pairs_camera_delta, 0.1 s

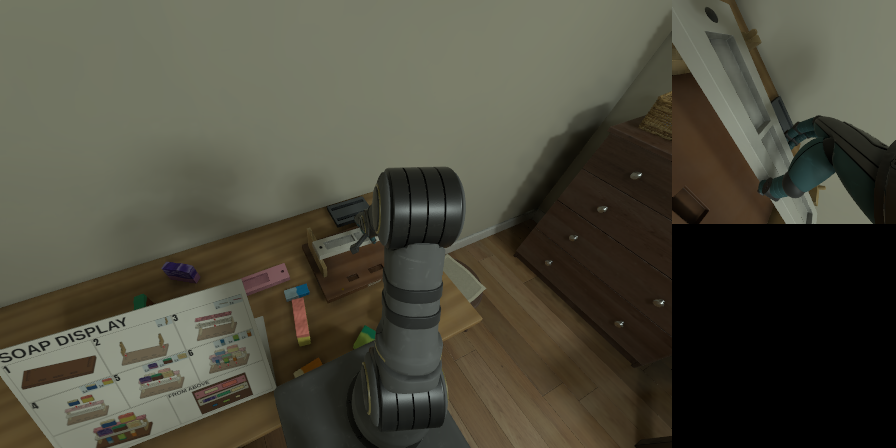R 96 28 835, 31 53 79, -42 -67 61, 51, tips 13 7 105, 20 71 105, 6 71 105. Base. Camera 735, 0 -67 -74

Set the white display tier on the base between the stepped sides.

position x=-1 y=+1 z=+1 rotation rx=+0.3 ry=+0.4 rz=-0.4 grip=-15 thumb thumb_x=+0 thumb_y=+19 thumb_z=-2 index index_x=+0 index_y=-9 index_z=-1 middle middle_x=+0 middle_y=-9 middle_z=-1 | base forward=+0 left=+0 turn_left=+0.0
